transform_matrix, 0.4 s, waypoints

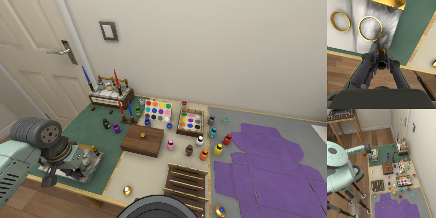R 466 269 47, 0 0 -100, -10 -99 0, 17. Base. Camera 239 -9 546, 73 -8 -68, -11 -99 0
matrix: 0.995 -0.104 0.003 0.466 -0.104 -0.995 -0.003 0.269 0.004 0.002 -1.000 0.047; gripper: 0.017
base: 0.000 0.000 0.000

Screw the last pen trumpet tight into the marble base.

matrix: 0.995 -0.102 0.002 0.466 -0.102 -0.995 -0.002 0.270 0.002 0.002 -1.000 0.048; gripper: 0.031
